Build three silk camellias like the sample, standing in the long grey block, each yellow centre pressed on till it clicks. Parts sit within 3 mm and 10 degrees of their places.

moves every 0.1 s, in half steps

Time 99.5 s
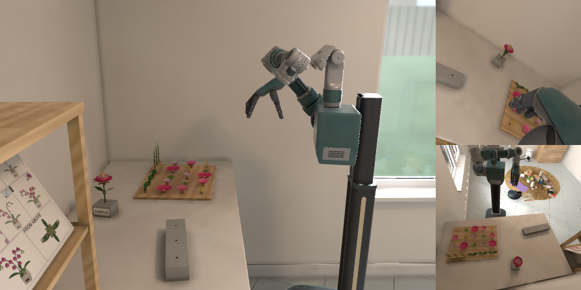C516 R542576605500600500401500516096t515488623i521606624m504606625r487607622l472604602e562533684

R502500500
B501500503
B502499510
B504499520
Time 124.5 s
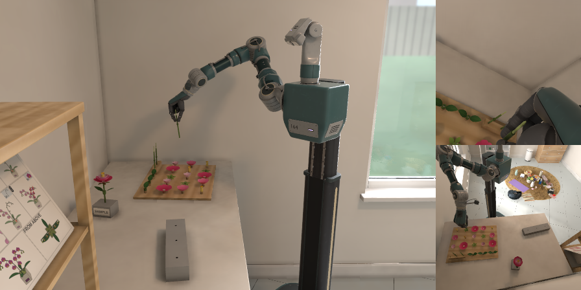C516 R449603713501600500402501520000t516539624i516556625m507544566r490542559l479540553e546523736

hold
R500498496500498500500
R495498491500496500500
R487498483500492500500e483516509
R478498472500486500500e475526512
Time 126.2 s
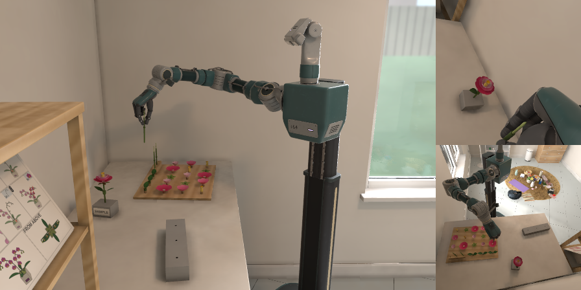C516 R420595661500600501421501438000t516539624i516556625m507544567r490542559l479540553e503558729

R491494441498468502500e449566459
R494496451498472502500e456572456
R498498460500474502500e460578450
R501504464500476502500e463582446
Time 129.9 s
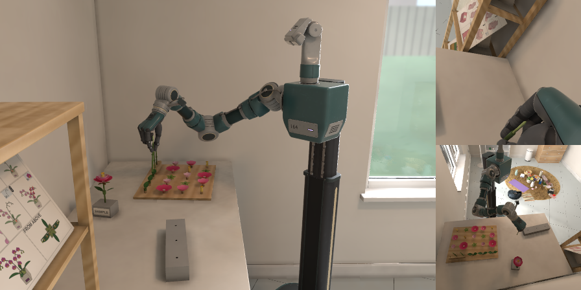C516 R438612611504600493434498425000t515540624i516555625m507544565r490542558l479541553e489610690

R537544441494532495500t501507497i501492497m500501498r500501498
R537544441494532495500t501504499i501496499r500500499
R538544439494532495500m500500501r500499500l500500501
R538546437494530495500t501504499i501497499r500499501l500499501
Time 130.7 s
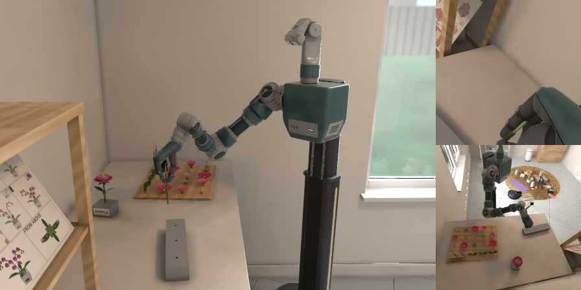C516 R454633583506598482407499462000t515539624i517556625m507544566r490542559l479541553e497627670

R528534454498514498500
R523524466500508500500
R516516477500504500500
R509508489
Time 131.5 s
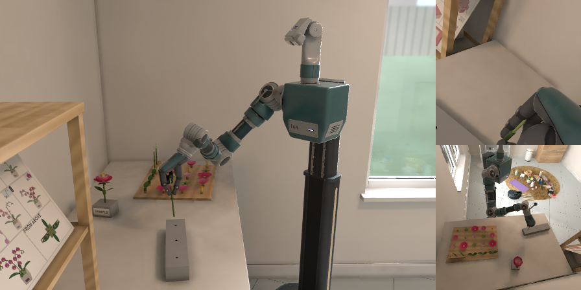C516 R459639575506598480405499469000t515539624i516556625m507544566r490542559l479541553e501631663

R508506497500500504500
R510510497498500504500
R510510497498500504500
R508508497
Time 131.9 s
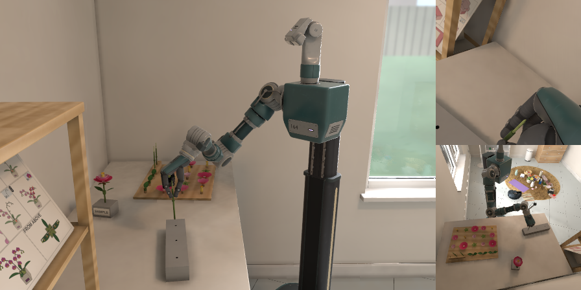C516 R460641574503598479405496469000t515539624i516556625m507544566r490542559l479541553e502632664

R508508497500500504500
R508508497500500504500
R508508499500500504500
R508508499
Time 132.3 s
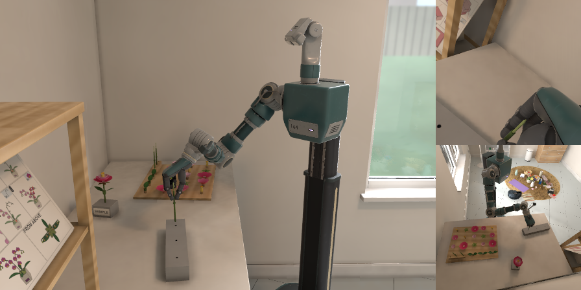C516 R461644574501598479405494469000t515539624i516556625m507544566r490542559l479541553e503634665

R508508497500500504500
R508508497498500504500
R508508499
R504506500
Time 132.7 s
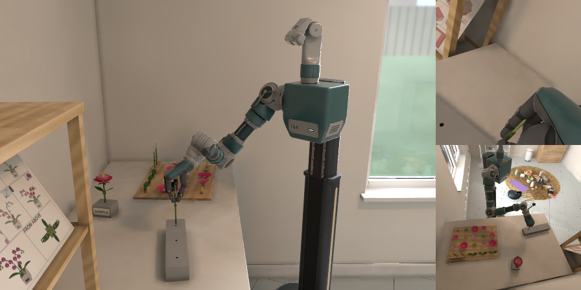C516 R462645573499598478405492469000t515539624i516556625m507544566r490542559l479541553e505635666

R502506500
R502506500
R504506500
R504506498
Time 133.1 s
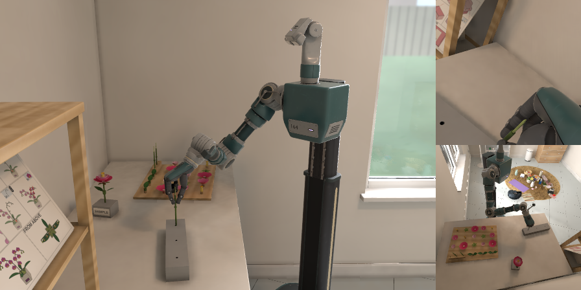C516 R462647573499598478405492470000t515539624i516556625m507544566r490542559l479541553e505635666

R502506498
R502508500
R502510500
R502510500
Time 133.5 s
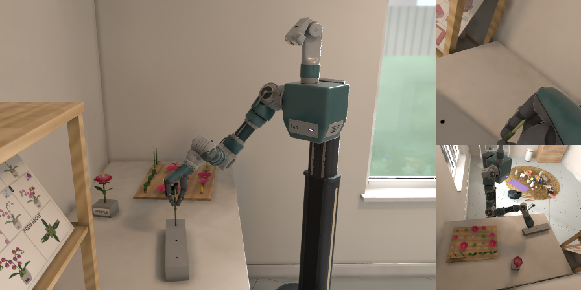C516 R462649573499598478405492470000t515539624i516556625m507544566r490542559l479541553e506636666

R504510500
R504510500
R502510500
R502510500
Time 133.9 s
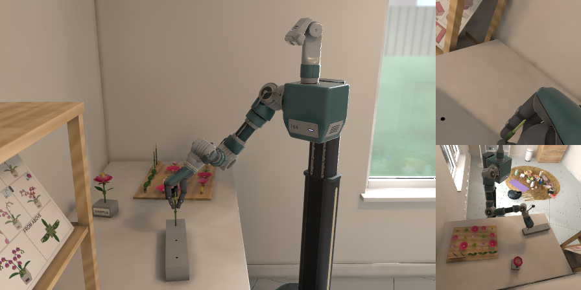C516 R462652573499598478405492470000t515539624i516556625m507544566r490542559l479541553e507636667

R504508500
R504508500
R502508498
R502510498
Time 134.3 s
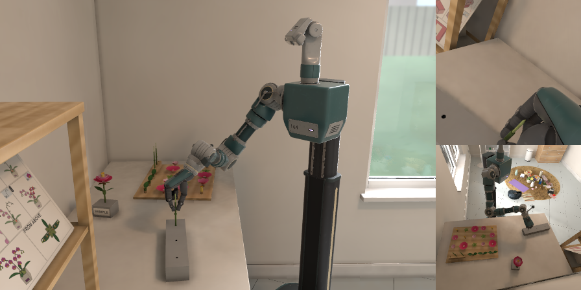C516 R462654573499598478405492469000t515539624i516556625m507544566r490542559l479541553e508637667

hold
hold
hold
Rt501502499i500497499
Rt500501500i500499500
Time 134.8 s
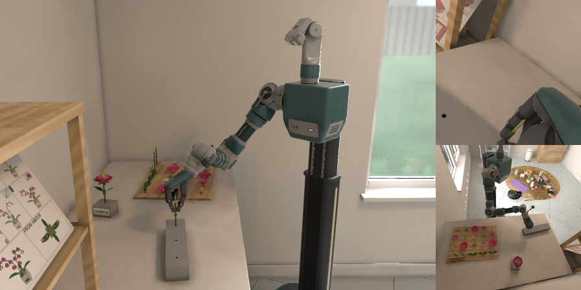C516 R462654573499598478405492469000t515539624i516556625m507544566r490542559l479541553e508637668

Rt500499500i500501500
Rt500499500i500502500
Rt500498500i500502500
Rt500497500i500503500
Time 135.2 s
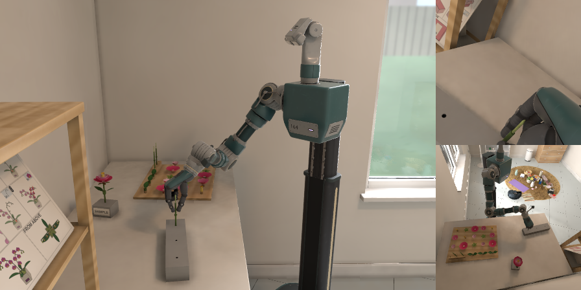C516 R462654573499598478405492469000t515538624i516558626m507545567r490542559l479541553e508637668

Rt500492500i499507500m500500502r500500502l500500502
Rt500491500i499508500m500498504r500498503l500499504
Rm500499505r500498504
Rm499500505r500498503l501499503
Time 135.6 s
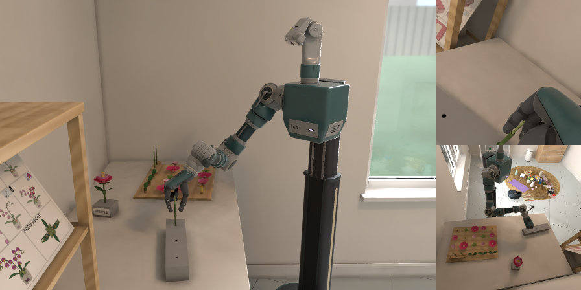C516 R462654573499598478405492470010t515529624i515565626m507543570r490540562l478540557e508637668

Rm499500502r500500502l500500502
Rm500500502r500500502
R504492500l500500501
R504474500r500500502
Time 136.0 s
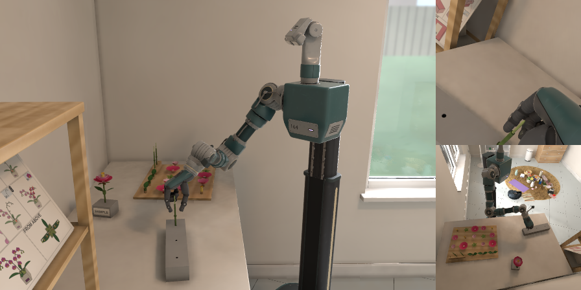C516 R462654573499598478405492470012t515528624i515566626m506543573r490540565l478539559e508637668

R502448502
R499420506
R496416522
R489438557502502500500
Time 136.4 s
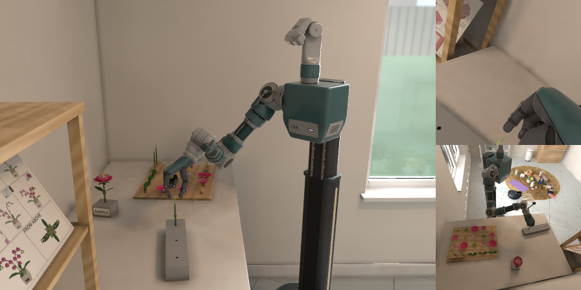C516 R462640575499598478405492470012t515528624i515566626m507543574r490540566l478539559e503634665

R482464589
R477484602500504500500
R476494604500504500500
R477496604500504498500e509480597
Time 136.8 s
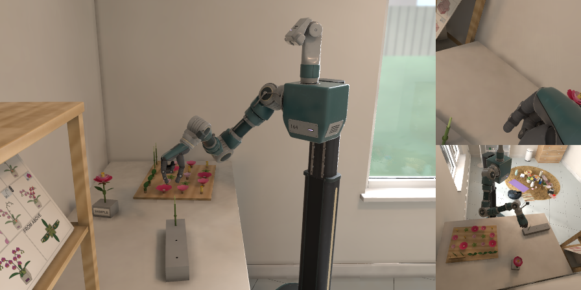C516 R456635596498598478404492472012t515528624i515566626m507543574r490540566l478539559e503631683

R477496602500506498500e511474595
R477496602502506498500e520474590
R477496602502506498500
R475496604500506500500
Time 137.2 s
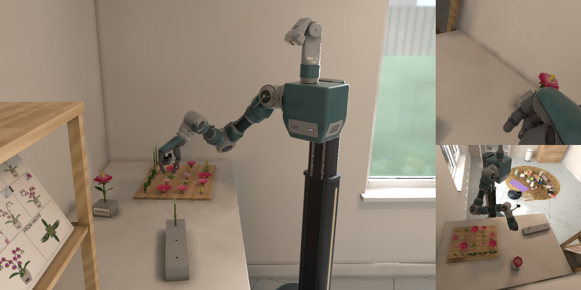C516 R450634619499598479403494477012t515528624i515566626m507543574r490540566l478539559e507626703

R475496604500508500500
R477496602502508498500
R477496602502508498500
R475496602502508498500
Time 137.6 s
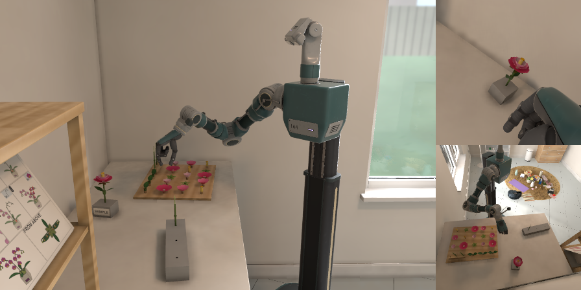C516 R444634642499598479402495482012t515528624i515566626m507543574r490540566l478539559e516623716

R475498604500508498500
R475498604500508500500
R475496604502508500500
R473496604502508498500
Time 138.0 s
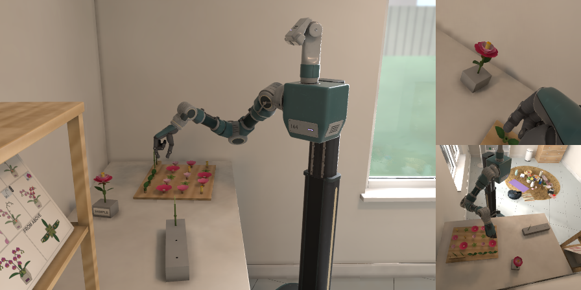C516 R438633666498598479401496488012t515528624i515566626m507543574r490540566l478539559e525623722

R473496604502508498500
R475496602502508498500
R475496602502508500500
R475496604500508500500
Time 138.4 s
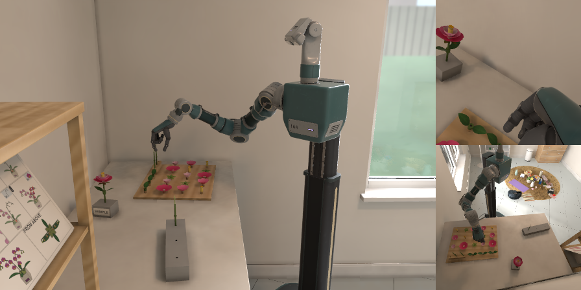C516 R432633689499598480400497494012t515528624i515566626m507543574r490540566l478539559e528621725

R475496604500508498500
R473496604502506498500
R473496604502506500500e489474515
R475494604502508500500
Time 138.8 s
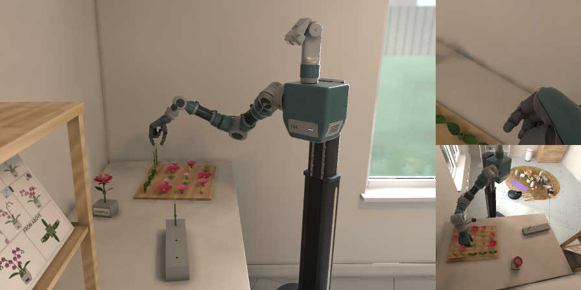C516 R426633712499598480400499498012t515528624i515566626m507543574r490540566l478539559e526617728

R475494604
R473496602502506500500
R473498602502506500500
R475500598502506500500
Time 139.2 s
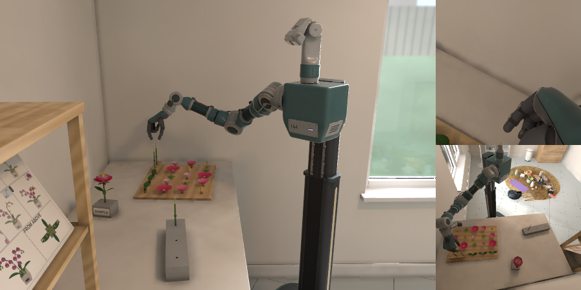C516 R420632735499598480400499503012t515528624i515566626m507543574r490540566l478539559e521611729

R480506583
R489520551502502500500
R496526522
hold
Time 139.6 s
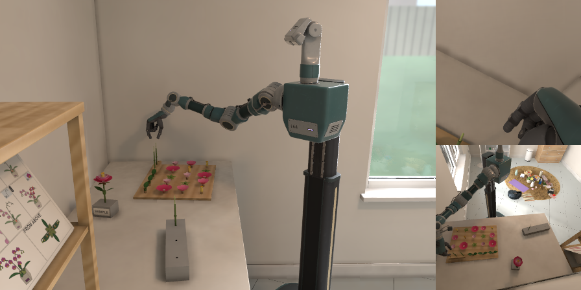C516 R417636748499598480400500504012t515528624i515566626m507543574r490540566l478539559e517606729

R502502498
hold
hold
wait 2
R500500496
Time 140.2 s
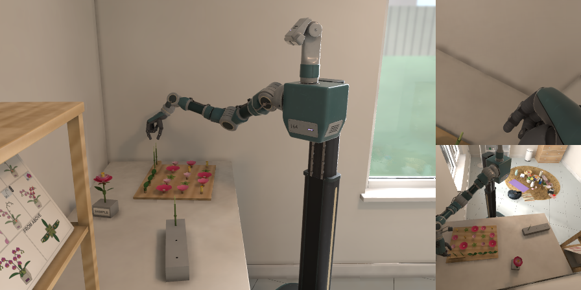C516 R417637748499598481400500504012t515528624i515566626m507543574r490540566l478539559e517606729

hold
R500498496
hold
hold
R510512499t500501500i500498500
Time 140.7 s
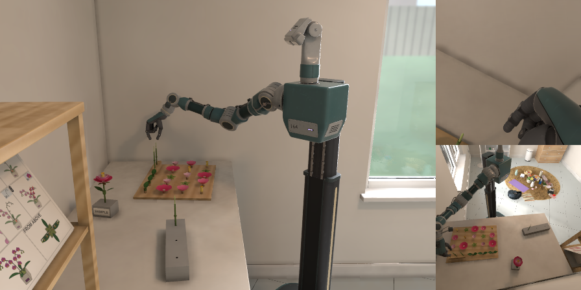C516 R416637747499598481400500504012t515528624i515566626m507543574r490540566l478539559e517606729

R516530501498500498500t500503500i500496499
R516552503t501507499i501492498m500500498r500501498l500500499
R510566501t500501500i500498500m500500501r500501500l500500501
R504564498t500503499i500496499m499500500r500500499l501500500
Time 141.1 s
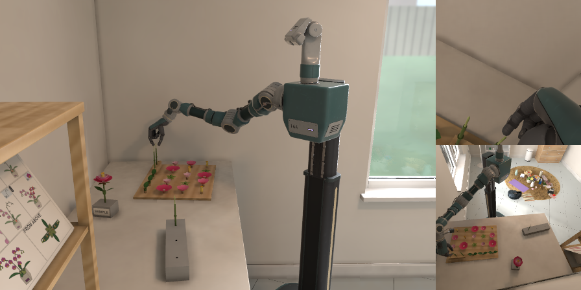C516 R419648748500598480400501504004t515532624i516561624m507543573r490540565l478539559e519610728

R502548498t499498501i499503501m500500502r500500501l501500501
R504534498
R504522498t500498501
R502510498
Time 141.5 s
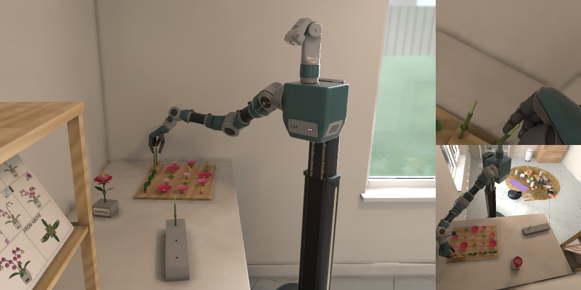C516 R419656748500598480400501504008t515530625i515563625m507543575r490540566l479539560e519613726

R502502498
hold
hold
Rt500506500i501495500
hold
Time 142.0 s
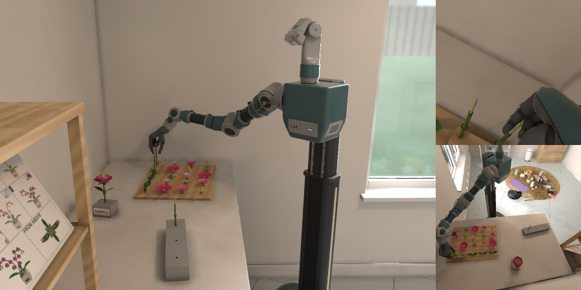C516 R419657748500598480400501504004t515533625i516561626m507543575r490540566l479539560e519613726

Rt500506500i501495500
Rt500506500i500495500
Rt500505500i500495500
Rt500506500i501495500
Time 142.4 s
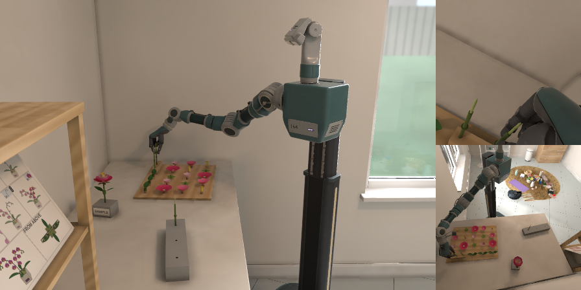C516 R419657748500598480400501504000t515538625i516556626m507543575r490540566l479539560e519613726

Rt500503499i500497499
Rt500507497i501493497m500500498r500500499l500500499
Rt501511495i502489495m500500497r500500497l500500497
Rt501512495i502488495m500500497
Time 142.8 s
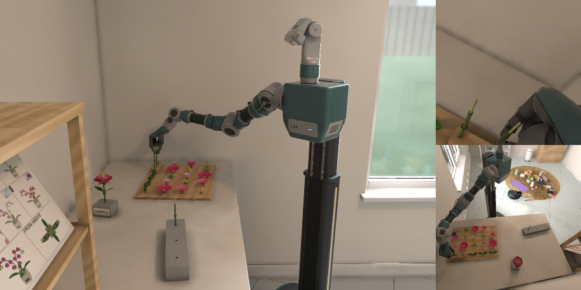C516 R419657748500598480400501504000t515540624i516555625m507543572r490540564l479539558e519613726

Ri502489496m500500497r500500497l501500497
Rm500500497r500500497l501501498
Rm500500497l501501498
Rm500500497r500500497l500500498
hold
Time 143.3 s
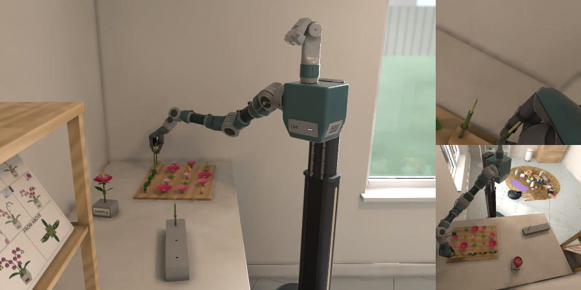C516 R419657748500598480400501504000t515540624i516555625m507543568r490540561l479540555e519613726

R502494498m500500497r500501497l500500498e494486503
R502482498e494474503
R502464498t502511497m500500497r500501498l500501498e492462499
R502450496e492454499
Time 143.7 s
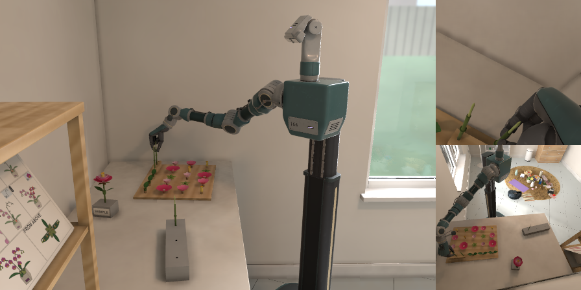C516 R419653748500598480400501504000t515540624i516555625m507544565r490541558l479540553e519609727

R502446496m500501498r500501498e492452499
R502450498e492452499
R502462498t502511496m500501499r499501499l500501499e492454497
R504478498e492464495
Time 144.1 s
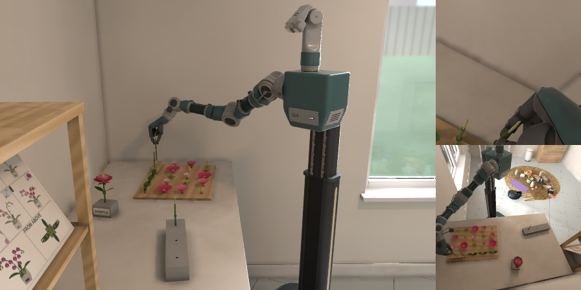C516 R419643748500598480400501504000t515540624i516555625m507545563r490542556l478541551e519599727

hold
hold
hold
hold
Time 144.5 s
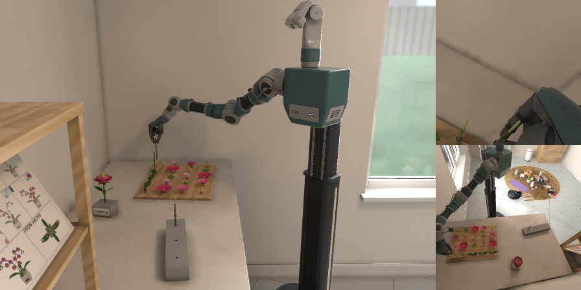C516 R419642748500598480400501504000t515540624i516555625m507545563r490542556l478542551e519598727

R502496496
R511496489
R524498476
R538500455
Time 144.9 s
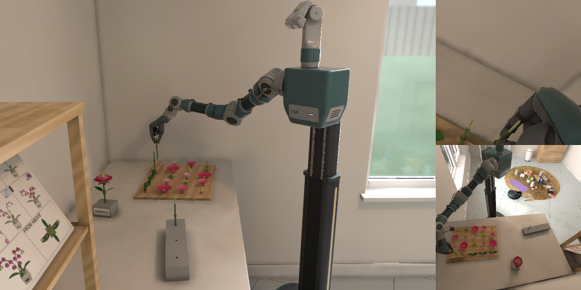C516 R421642746500598480400501504000t515540624i516555625m507545563r490542556l478542551e522600727

R548498432
R550500412500500498500
R541500399
R530500394
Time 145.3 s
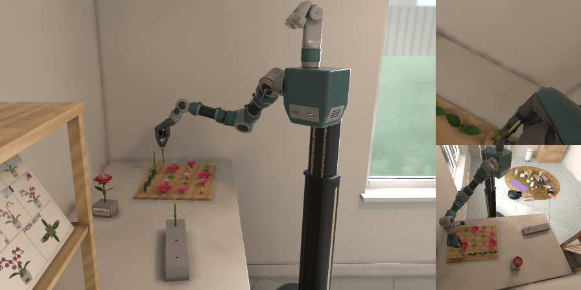C516 R431641729500598481400501505000t515540624i516555625m507545563r490542556l478542551e534609726

R522500394
R518500393498500500500
R516500391
R516500391
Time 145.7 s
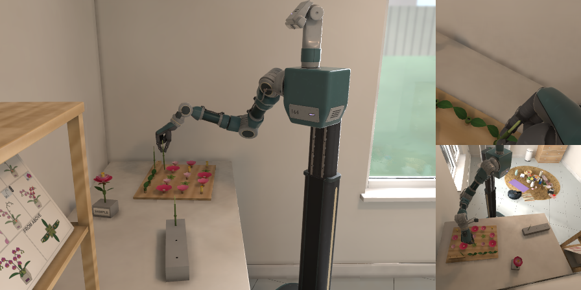C516 R434642706500598481400501505000t515540624i516555625m507545563r490542556l478542551e538615721

R516498393
R518498393
R516500393
R516500393
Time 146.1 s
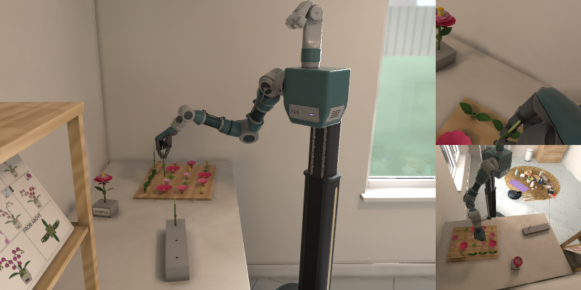C516 R437642682500598480400501505000t515540624i516555625m507545563r490542556l478542551e537620715

R516498395498500500500
R518498393
R516500393
R516500395
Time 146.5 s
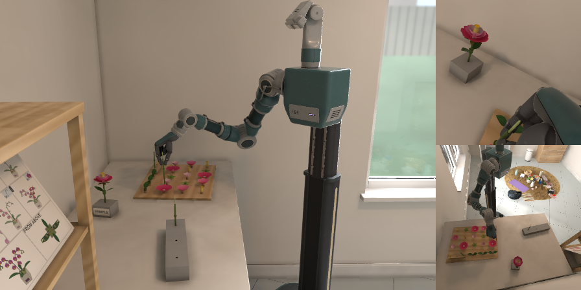C516 R440642659500598480400501505000t515540624i516555625m507545563r490542556l478542551e532624706

R516498395
R516498395
R516498395
R518498395498500500500
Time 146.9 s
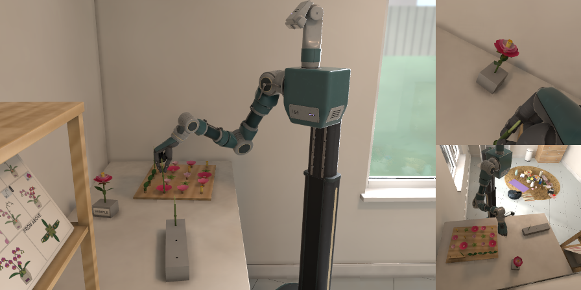C516 R443642635500598480400501505000t515540624i516555625m507545563r490542556l478542551e526627694

R517498395
R516500395
R516500395
R516498395
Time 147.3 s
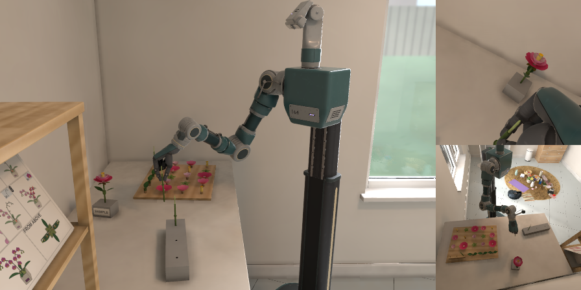C516 R446642612500598479400501505000t515540624i516555625m507545563r490542556l478542551e521630677

R516498395
R516498395
R517498395
R518498395
